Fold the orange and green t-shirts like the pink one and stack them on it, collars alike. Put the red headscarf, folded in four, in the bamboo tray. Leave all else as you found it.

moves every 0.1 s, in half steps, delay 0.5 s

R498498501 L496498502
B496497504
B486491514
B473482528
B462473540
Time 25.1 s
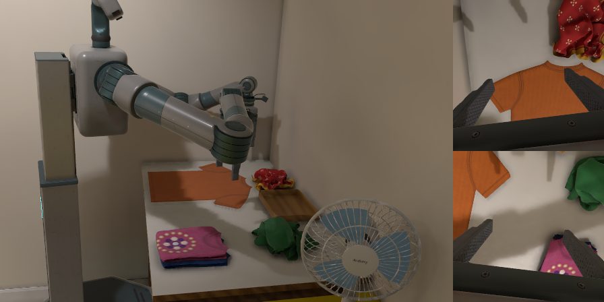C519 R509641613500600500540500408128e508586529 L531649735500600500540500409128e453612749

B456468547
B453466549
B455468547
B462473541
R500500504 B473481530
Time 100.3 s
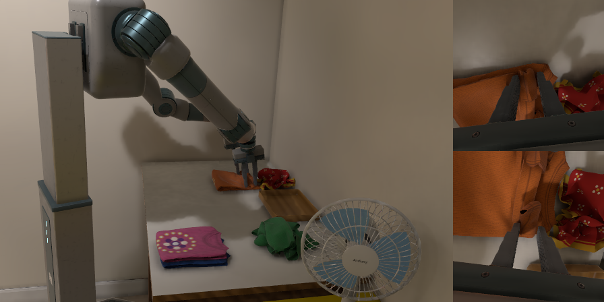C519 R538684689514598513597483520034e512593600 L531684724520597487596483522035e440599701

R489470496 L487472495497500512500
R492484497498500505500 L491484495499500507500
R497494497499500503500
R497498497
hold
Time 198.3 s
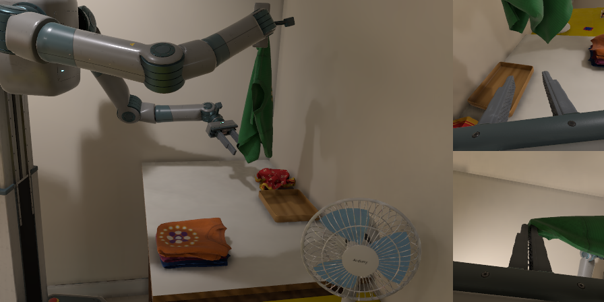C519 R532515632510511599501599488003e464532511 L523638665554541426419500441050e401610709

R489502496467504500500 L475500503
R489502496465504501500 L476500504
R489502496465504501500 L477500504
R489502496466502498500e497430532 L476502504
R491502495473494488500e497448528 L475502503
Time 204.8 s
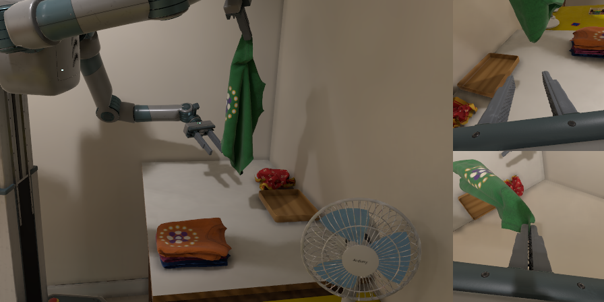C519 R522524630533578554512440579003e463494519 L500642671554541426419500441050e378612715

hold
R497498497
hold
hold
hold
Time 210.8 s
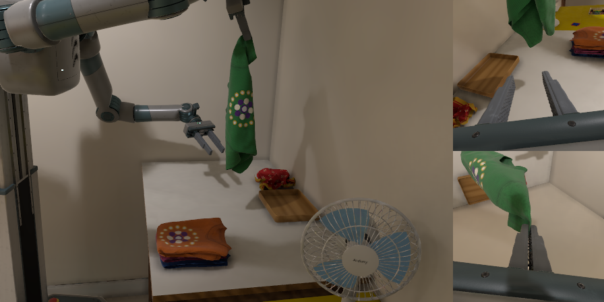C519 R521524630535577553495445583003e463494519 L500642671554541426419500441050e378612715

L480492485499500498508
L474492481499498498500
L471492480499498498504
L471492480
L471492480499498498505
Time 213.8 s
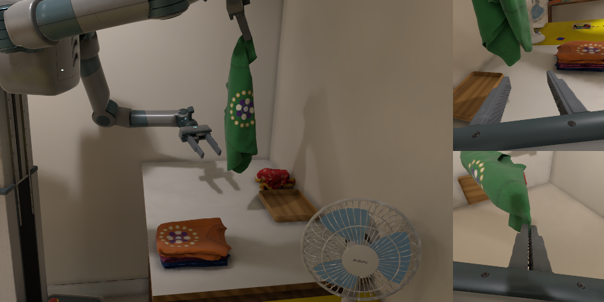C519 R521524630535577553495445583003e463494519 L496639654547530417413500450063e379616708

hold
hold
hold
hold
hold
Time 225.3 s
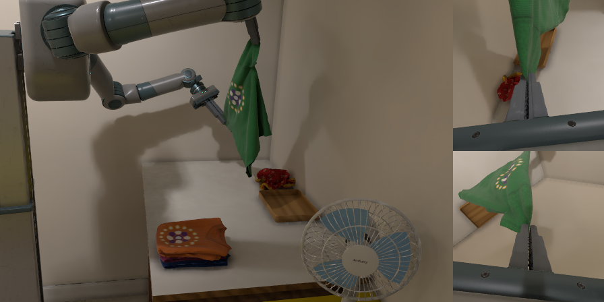C519 R530530631531580551539440570003e506495512 L508616707564564457426536443002e385592717

R511592457502538514500e503540488 L507428541536504508500
R509590463502538514500 L507432534537504509500
R508584470502536514500 L508438527535504508500
R507576477501532513500 L507444521530502508500
R505568482502526510500 L507450515525502506500
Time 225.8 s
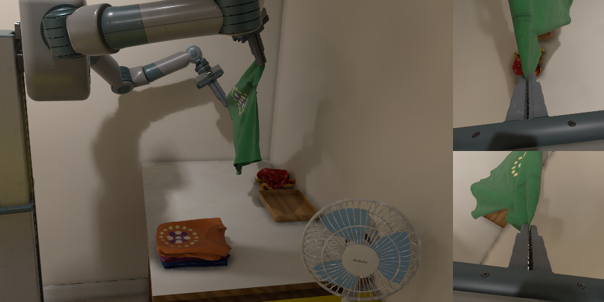C519 R535548618536583542566445551003e507504505 L509601721558578478422546458002e392578726

R503560488501522508500 L507456510521502503500
R502554490503520507500 L506460508520502504500
R501550493501520508500 L504464505520502504500
R501544493501520508500 L503468503518502505500
R500528496 L503478501512500503500
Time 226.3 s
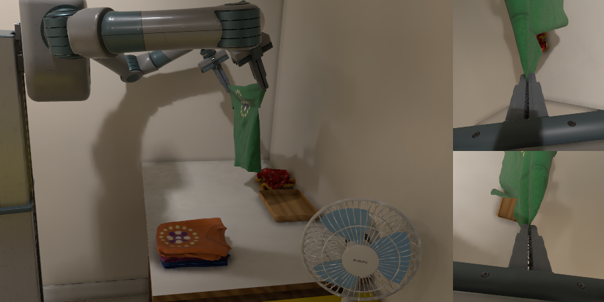C519 R537567612537587533583453530003e508512504 L511587728552585497417549473002e401567729

R498512496501508502500
L497496499502500499500
hold
hold
hold
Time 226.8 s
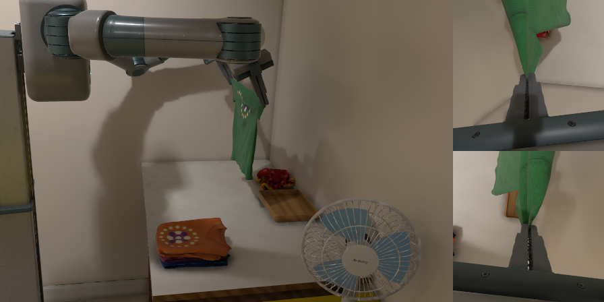C519 R538578610537588529589458516003e508518506 L513580730549587509415550481002e405562729

hold
hold
R501498497
hold
hold
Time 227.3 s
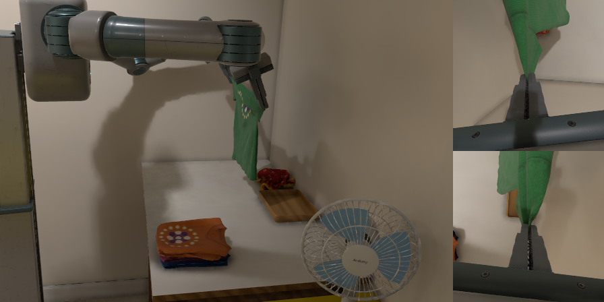C519 R538579610537589528590458514003e508519506 L513579730549587510415550482002e405562729

hold
hold
hold
hold
hold
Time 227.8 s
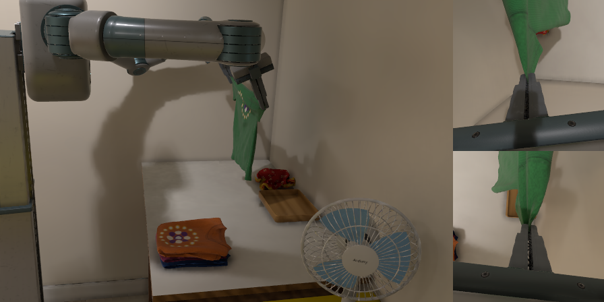C519 R539579610537589528590458514003e508519506 L513579730549587510415550482002e405562729

R497498497
hold
hold
hold
hold
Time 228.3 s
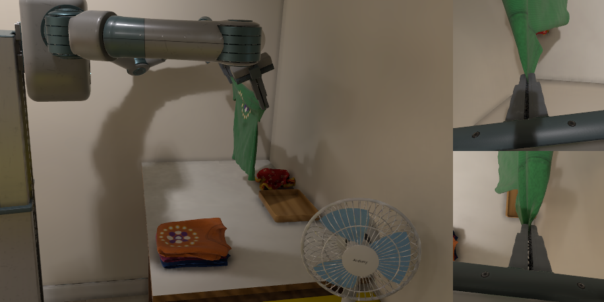C519 R539579610537589528590458514003e508519506 L513579730549587510415550482002e405562729

hold
hold
hold
hold
hold
hold
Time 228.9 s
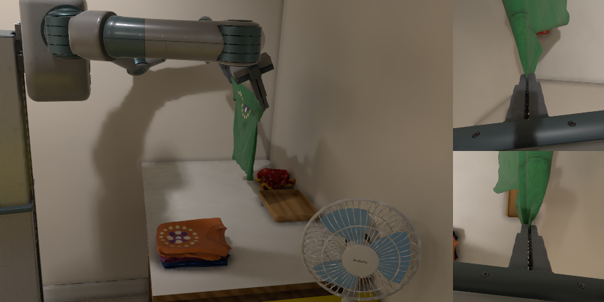C519 R538579610537589528590458514003e508519506 L513579730549587510415550482002e405562729

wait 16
R518502501 L519502502
R537508505e503500516 L537506505
R547516507 L547514507
R545520506 L543520507
R530524504 L531524506
R519528502 L519526502
R503534501 L504532500
R495542498 L493542499
R487552495 L486552498
R481562493 L480560496
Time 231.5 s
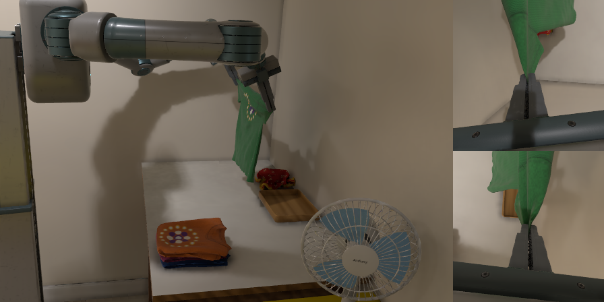C519 R547582612536589528590459514003e509520509 L521582732548587510415549482002e412562726

R477564493 L477564493
R473566493 L473564493
R465560492 L465560492
R460558490 L458558490
R450554487e494532492 L451554489
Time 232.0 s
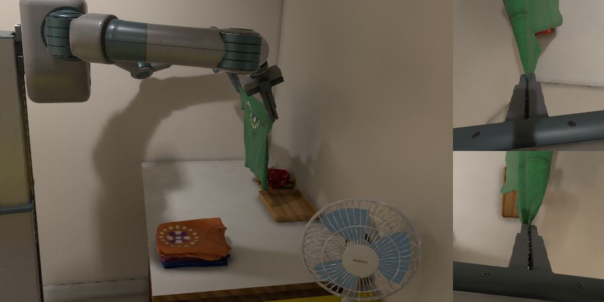C519 R547592612537589528590458514003e509526509 L522591732549587510415550482002e409567725

R443554486e492530493 L443554486e446532498
R436554485 L437552487
R433556484 L433556484
R433558484501500497500 L434556486
R433560484500500496500 L433558484501500497500
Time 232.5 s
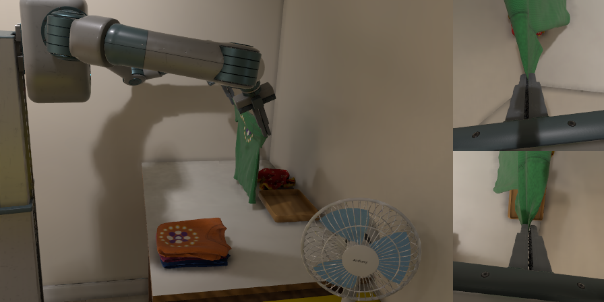C519 R540606611537588528590458514003e508534507 L515606730549586510415550482002e399574726

R432562485501500493500 L432560485
R429562484501500493500 L429562484501500497500
R426562483501502493500 L427562485501500497500
R426564483502502495500 L426564483501500497500
R426564483501502493500e481560502 L426564483500500496500
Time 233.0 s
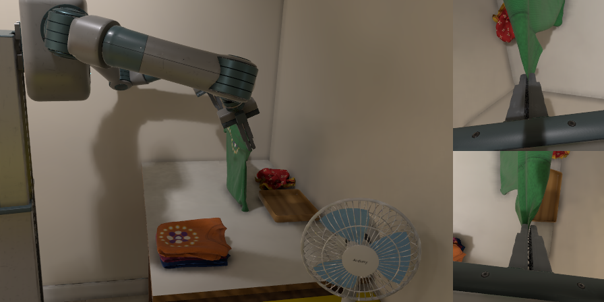C519 R527618608538588529589457514003e506543505 L502618728549586510416550482002e384581727

R428562482501500493500e479560503 L429562484
R428562482501500493500e476562504 L429560484500502496500
R429562484501500493500e473566503 L429560484
R427564485501502493500e470568507 L426562483503500497500
R426564483501502493500e467570509 L426564483501500497500
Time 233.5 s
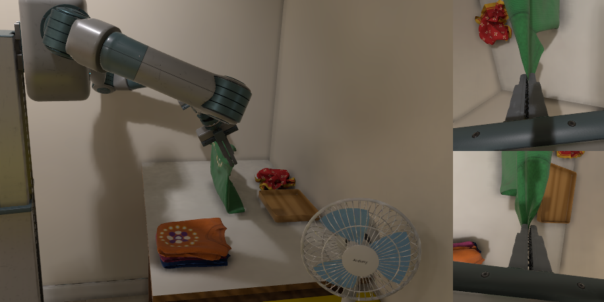C519 R512633605542586529587453513003e502557505 L486632724551585511417553482002e366585727

R428564482501502493500e465568505 L429562484501500497500
R431560483503500492500e463564506 L432560485501500497500
R436556485503500492500 L436556485503500497500
R439552486 L439552486502500495500
R445548485500502496500 L446546487e451508478
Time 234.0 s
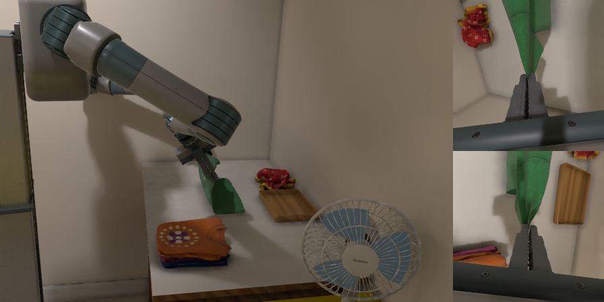C519 R496647602547583530585448512003e496571506 L471646721554584511418555483002e349586725

R449544488 L449542488
R453542488 L453540488
R457538489 L456538489
R459536488 L458536490
R460534490 L462532489
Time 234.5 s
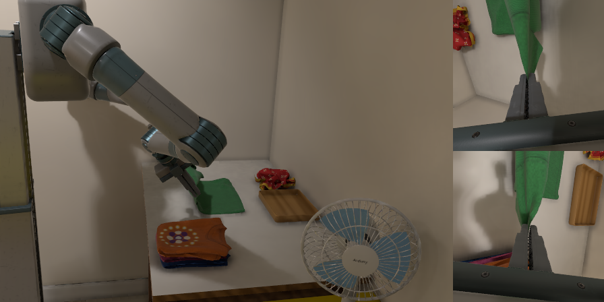C519 R483658599551580531582444511003e489582507 L458658718556582512419557483002e338586722

R465530490e482522504 L465530492
R470526492e486516504 L470526492
R481516493e492510501 L480516496
Re496506500 L489506496
R497502497
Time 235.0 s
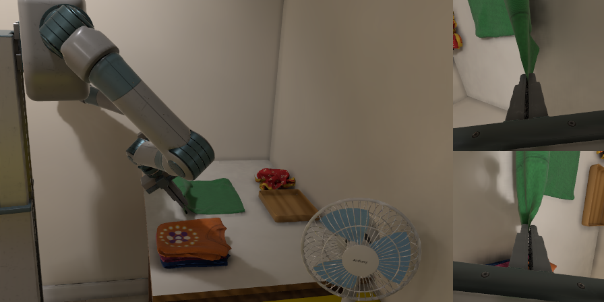C519 R472669597552580530581443511003e481592508 L447668716556582512420558483002e328587718

hold
hold
hold
hold
L499496498
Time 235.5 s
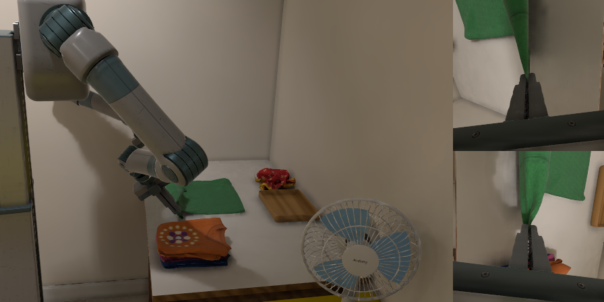C519 R467673596552580530581443511003e479595508 L442673715556582512420558483002e325588716

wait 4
R515478500 L514478502
R530460504 L531460506
R547444507e537458494 L546442510
R554440508e540452495 L552438509
R560434510e543448494 L557434509
R560432510e543446494 L561430509500500500500
R567428511500500500500e543440494 L567426511
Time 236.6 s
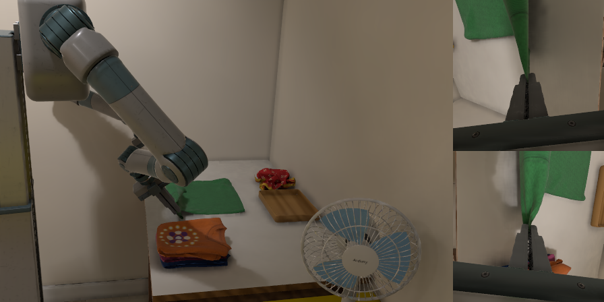C519 R469671596552580530581443511003e480593508 L443671716556582512420558483002e327587718

R573424511501500502500e545432493 L572420513499500503500
R581418514e547424492 L582416516
R586412516499500503500 L589412517499500503500
R592408518499500503500 L592410518
R593408517499500503500 L593406517501500502500
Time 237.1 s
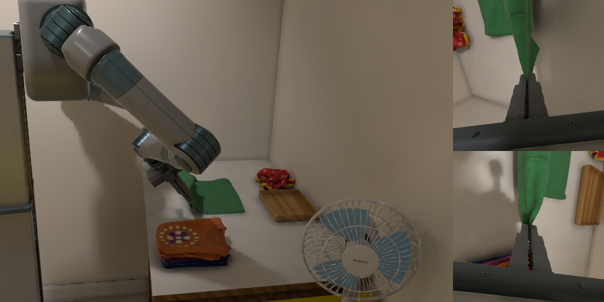C519 R481658598552580530582443511003e489582507 L456658718556582512420557483002e337585723

R595410516e536414492 L593406517501500502500
R595410516501500502500e532414494 L593408517500500504500
R595412516500500504500e530414498 L593412517
R593412517498500505500e526418499 L593412517500500504500
R595412516499500507500e522418501 L596412518
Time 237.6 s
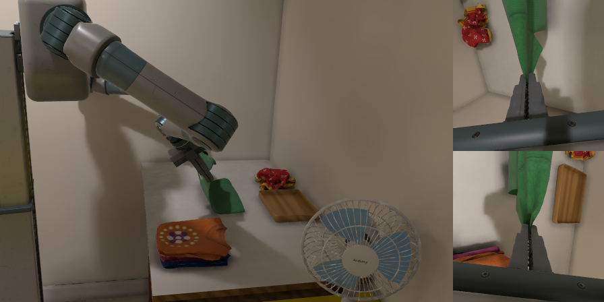C519 R500640603550581530583445511003e499565505 L474640722555583511419556483002e355584727

R596410518499500507500 L598410517499500503500
R596414518499500507500 L596412518499500503500
R592418518498500505500 L591418516500500504500
R584428515500500504500 L584428515
R578438513500500504500 L576436514501500502500
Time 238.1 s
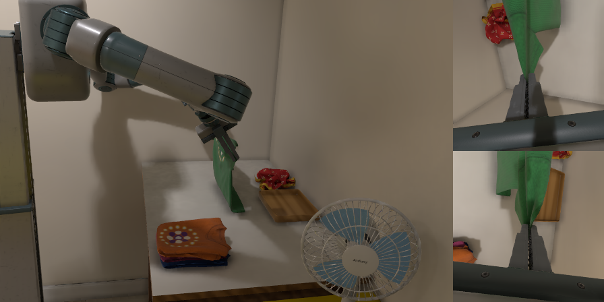C519 R521621607547583530584448512003e505546505 L495621726552585511417553482002e380580728

R569450511 L568448513
R564456510 L562456511
R557464509500500500500 L556464512
R552468509 L551468512
R543476507e505482520 L541474508
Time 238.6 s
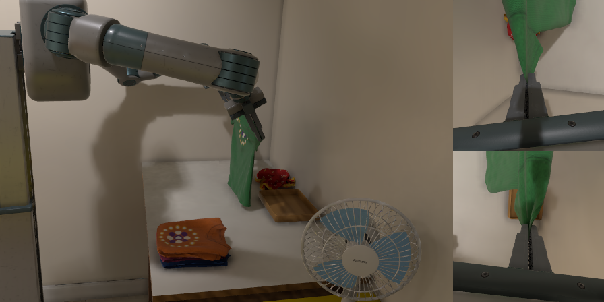C519 R541604611543586529587452513003e508533507 L516604731549586510415550482002e403571725

R530484504e504488518 L528482505
R514496502 L513494500
R502508499 L503508501
R495524498 L496522500
R494534496 L495534498
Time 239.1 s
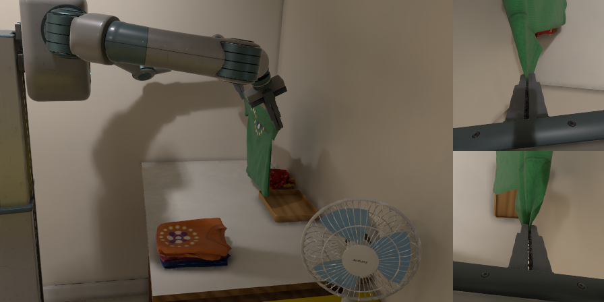C519 R555596614541586529588454513003e509529511 L530596734549587510415550482002e416564722

R492542497 L492542497
R491546495 L490546498
R487548495 L488546497
R482546495 L480546496
R473546493 L473546493
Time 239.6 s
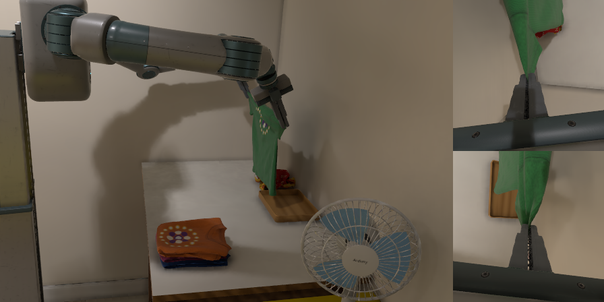C519 R558597614541586529587453513003e509530512 L532597734549586510415550482002e417565721

R467548491 L466546493
R460552490 L461550491
R457554489 L456554489e465538496
R449556488 L449556488
R441560487e491534491 L441560485501500502500
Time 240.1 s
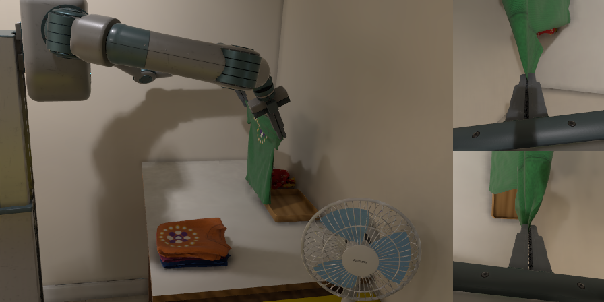C519 R556608614541586529588453513003e508536512 L530607734549586510415550482002e413570720

R429564484 L432562485
R422566483 L422564483
R418566480 L417564483
R419564482 L419564482
R424562482501500497500 L425562484499500498500
